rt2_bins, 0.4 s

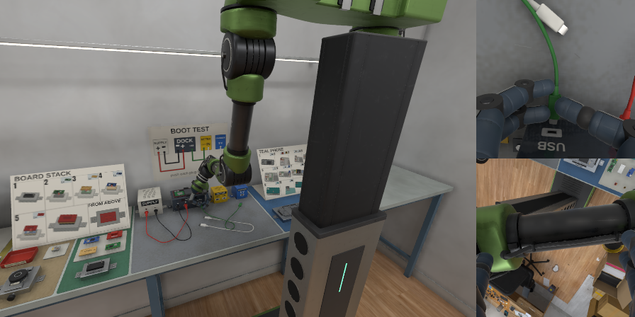R 169 -383 1563, -20 37 -91, 40 -82 -42, 126, tips 0 -75 146, 12 74 147, -12 74 147. L 475 278 881, -6 -1 -100, 0 100 -1, 2, tips 0 8 129, 12 -10 143, -12 -12 132. Base. Camera -509 480 1525, 87 -36 -35, -37 -93 2

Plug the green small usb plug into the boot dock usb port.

0 128 128 128 128 128 128 0 128 128 128 128 128 128 128 128 128 131 128 128 118 132 126 255 128 128 128 128 128 128 128 128 128 128 128 128
